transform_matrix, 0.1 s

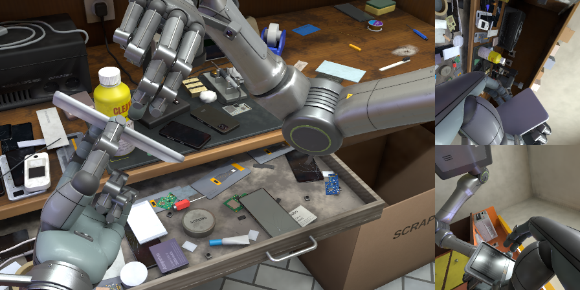R 603 -43 448, 14 78 -61, -53 58 62, 66, tips 18 14 148, 28 98 149, 8 98 149, -12 47 78, -26 46 70. L 626 1 429, -15 -77 62, -54 59 60, 67, tips 18 -14 148, 28 -99 149, 7 -99 149, -12 -51 67, -26 -50 61. Camera 368 378 749, 26 -75 -60, -94 -34 2
right matrix: -0.834 -0.534 0.137 0.603 -0.241 0.576 0.781 -0.043 -0.496 0.618 -0.610 0.448; gripper: 0.066; thumb: 0.018 0.014 0.148; index: 0.028 0.098 0.149; middle: 0.008 0.098 0.149; ring: -0.012 0.047 0.078; little: -0.026 0.046 0.070
left matrix: 0.828 -0.542 -0.146 0.626 0.249 0.588 -0.770 0.001 0.503 0.601 0.621 0.429; gripper: 0.067; thumb: 0.018 -0.014 0.148; index: 0.028 -0.099 0.149; middle: 0.007 -0.099 0.149; ring: -0.012 -0.051 0.067; little: -0.026 -0.050 0.061

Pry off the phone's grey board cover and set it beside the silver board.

right matrix: -0.827 -0.543 0.145 0.615 -0.248 0.584 0.773 -0.043 -0.504 0.604 -0.618 0.461; little: -0.025 0.046 0.070
left matrix: 0.828 -0.542 -0.146 0.627 0.249 0.588 -0.769 0.001 0.502 0.601 0.622 0.429; gripper: 0.053; thumb: 0.021 -0.058 0.137; index: 0.026 -0.076 0.145; middle: 0.007 -0.076 0.143; ring: -0.012 -0.051 0.066
